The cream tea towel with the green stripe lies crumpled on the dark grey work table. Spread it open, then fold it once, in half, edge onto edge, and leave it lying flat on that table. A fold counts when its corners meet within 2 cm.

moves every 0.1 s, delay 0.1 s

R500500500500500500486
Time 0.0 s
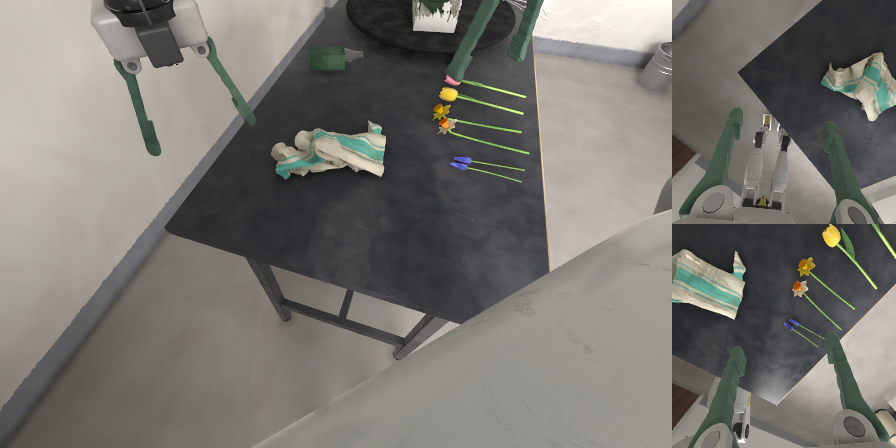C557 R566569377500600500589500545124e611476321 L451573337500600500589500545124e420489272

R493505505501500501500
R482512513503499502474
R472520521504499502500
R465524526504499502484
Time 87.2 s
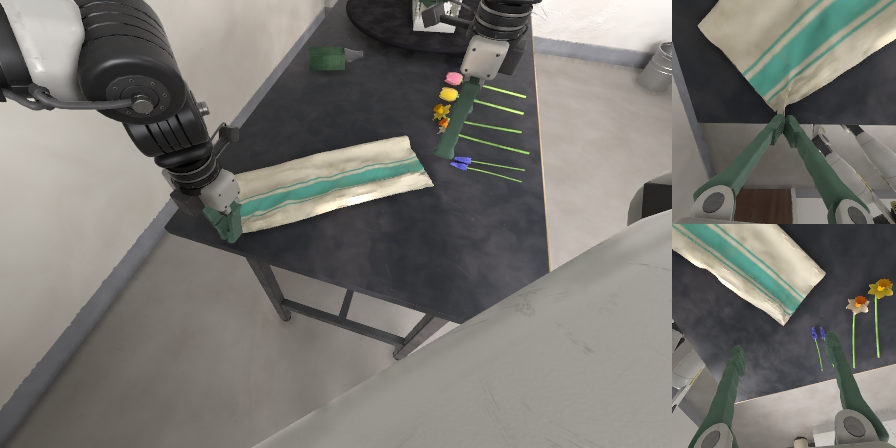C557 R554588358500600500545500589124e617489327 L451620321500600500589500455000e404509275

L499514506
L500510503
hold
L499501500
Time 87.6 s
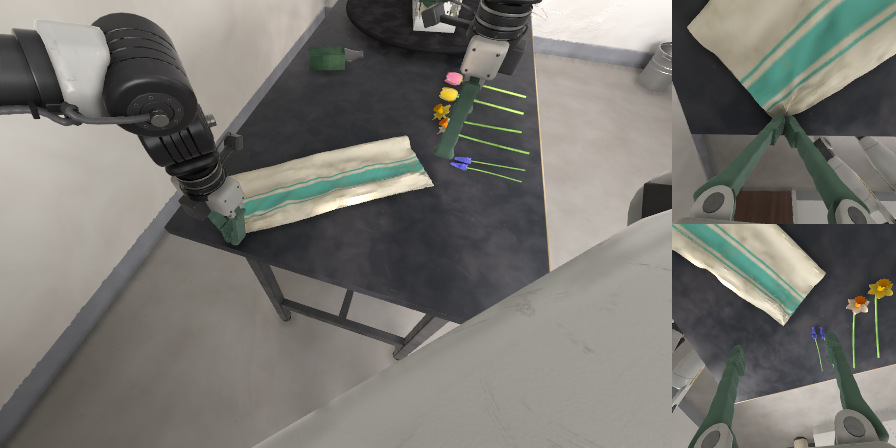C557 R554588358500600500545500589124e617489327 L451624323500600500589500455000e405512276

L499496500e499494499
L500488500e499487497
L500478500
L500472499500500500531
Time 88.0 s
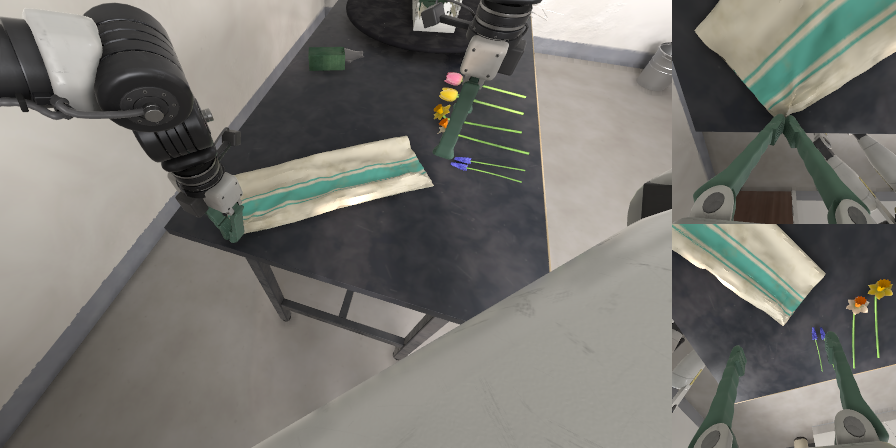C557 R554588358500600500545500589124e617489327 L451619322500600500589500455000e405508275

L500467500
L499467499500500500540
L498464499500500500540
L498462498499500500540e501474490
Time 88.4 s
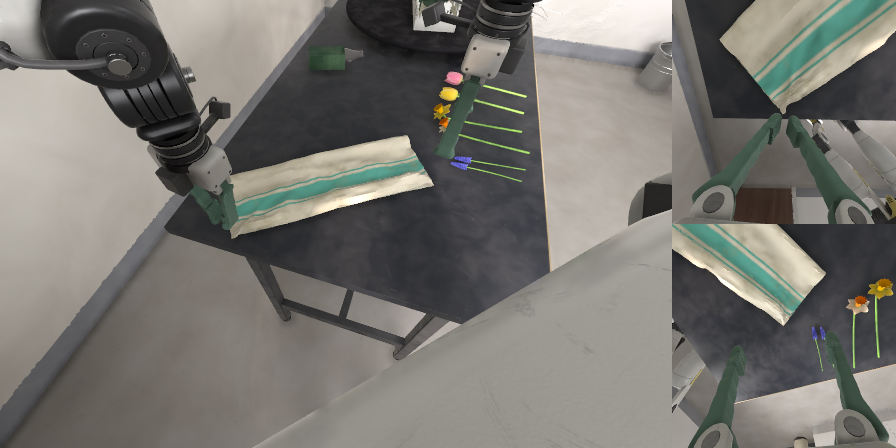C557 R554588358499600500545500589124e617489327 L450606322500600501589500455016e404502273

L498463498499500500540e503474490
L498466498500500500540
L498475498500500500540
L499483499499500500540
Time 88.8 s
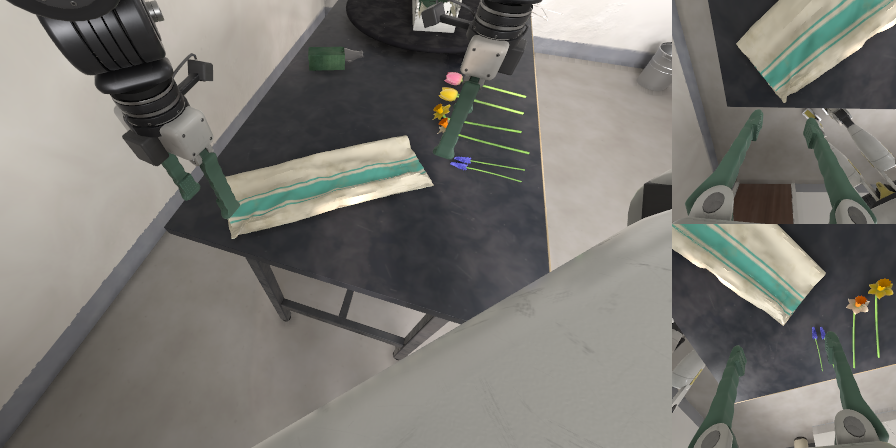C557 R554588358499600500545500589124e617489327 L449591321500600501589500455080e404490267

L499492500499500500540
L500497501500500500530
hold
hold
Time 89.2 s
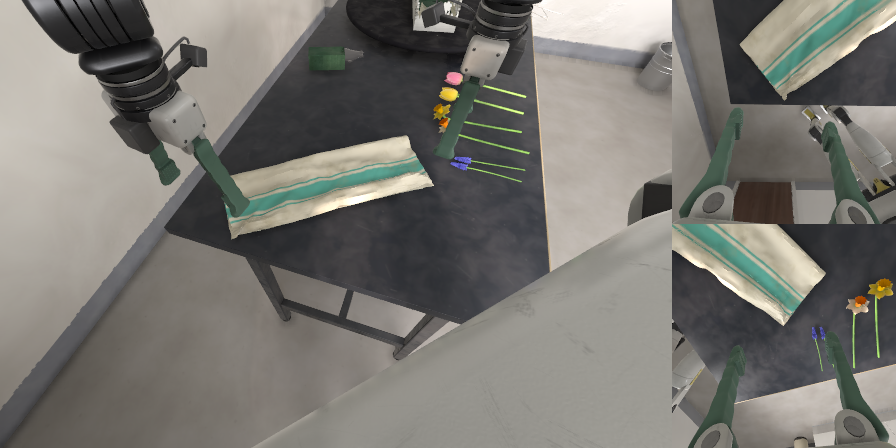C557 R554588358499600500545500589124e617489327 L449588321500600500589500455124e404489267

hold
hold
hold
hold
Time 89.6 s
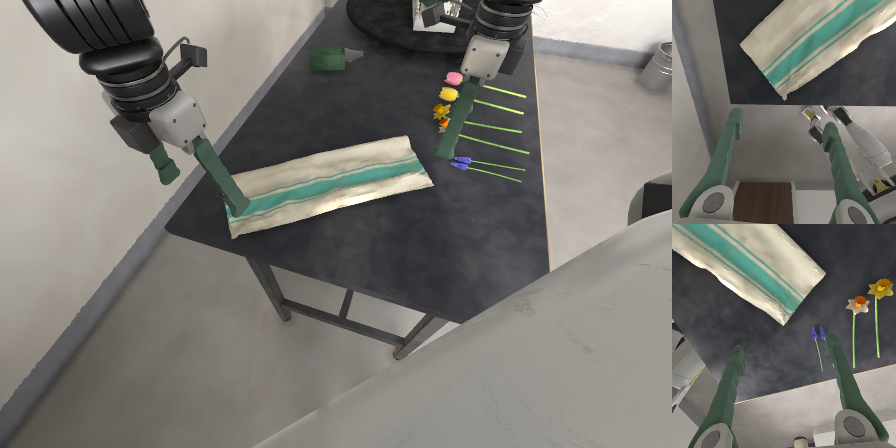C557 R554588358500600500545500589124e617489327 L449588321500600500589500455124e404489267

hold
hold
hold
hold
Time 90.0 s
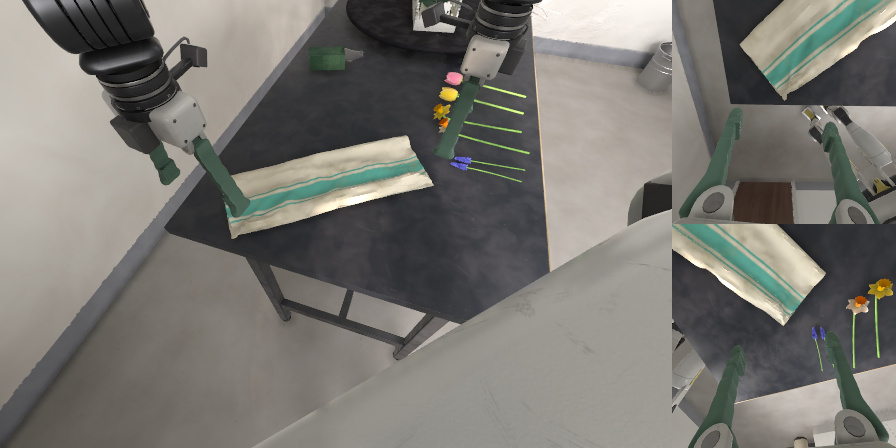C557 R554588358500600500545500589124e617489327 L449588321500600500589500455124e404489267

hold
hold
hold
hold
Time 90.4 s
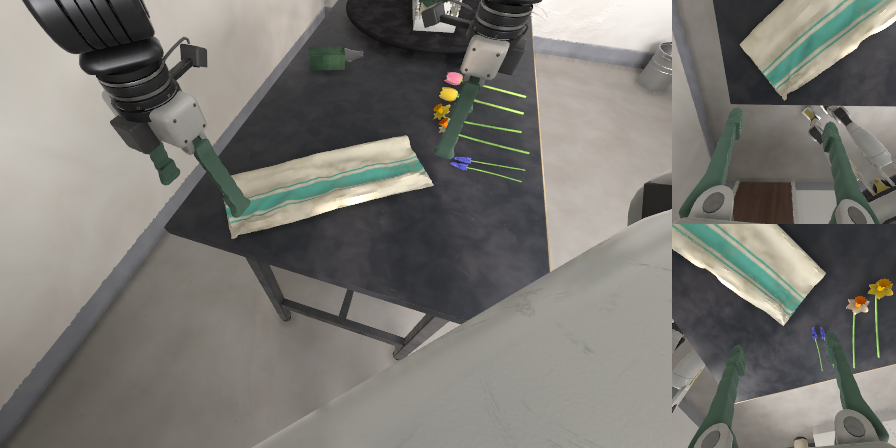C557 R554588358500600500545500589124e617489327 L449588321500600500589500455124e404489267

done
